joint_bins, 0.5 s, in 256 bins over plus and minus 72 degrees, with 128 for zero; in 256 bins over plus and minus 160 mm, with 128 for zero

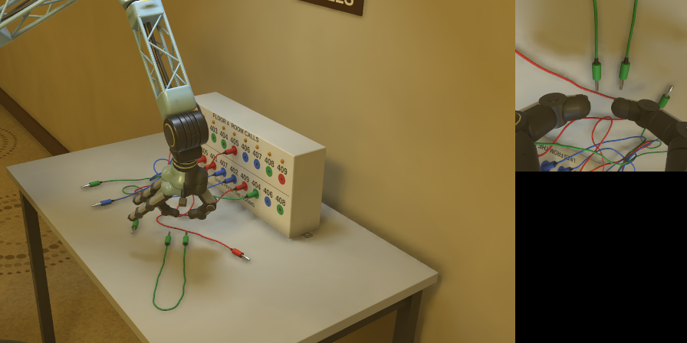R joints 5 54 -38 110 -116 -52 -59, 589 -269 95, 6 28 -96, -90 42 7, 21, tips 0 -23 158, 30 125 157, 0 21 160, -30 123 159. Torso joints 663. Base. Camera 136 -1589 888, 40 81 -43, 90 -43 3

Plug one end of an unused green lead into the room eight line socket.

129 130 129 127 129 128 127 35 128 128 128 128 128 128 128 128 128 128 128 128 128 128 128 128
